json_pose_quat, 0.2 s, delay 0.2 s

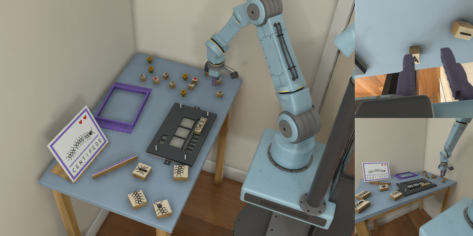R 448 -246 67, -1 1 -100, 1 -100 -1, 33. Base. Camera 34 1140 1331, 27 -64 -72, -92 -39 0
{"arm": {"position": [0.448, -0.246, 0.067], "rotation": [0.005, -1.000, -0.005, 0.003], "gripper": 0.033}, "base": [0.000, 0.000, 0.000]}

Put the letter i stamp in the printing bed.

{"arm": {"position": [0.456, -0.304, 0.055], "rotation": [0.003, -0.985, 0.172, 0.000]}}
